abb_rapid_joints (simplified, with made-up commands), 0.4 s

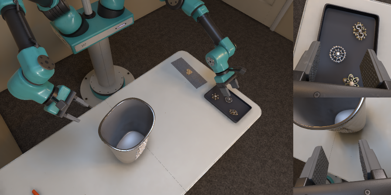R joints 16 33 71 22 50 128, 728 -454 313, 52 44 -74, 41 -88 -23, 50. L joints 6 74 38 150 -20 10, 966 226 83, 74 2 -67, 3 -100 0, 64. Camera 1149 -511 963, -41 36 -84, 65 76 1
T_ROB_R: MoveAbsJ [15.8,33.2,70.7,22.4,50.0,127.7], v10, fine, tool0;
T_ROB_R: g_MoveTo 50.0;
T_ROB_L: MoveAbsJ [6.4,73.7,38.4,150.4,-19.8,10.1], v10, fine, tool0;
T_ROB_L: g_MoveTo 64.2;

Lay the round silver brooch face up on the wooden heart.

T_ROB_R: MoveAbsJ [15.8,33.2,70.7,22.5,50.1,127.7], v10, fine, tool0;
T_ROB_L: MoveAbsJ [6.6,76.3,33.9,151.9,-19.9,8.2], v50, fine, tool0;
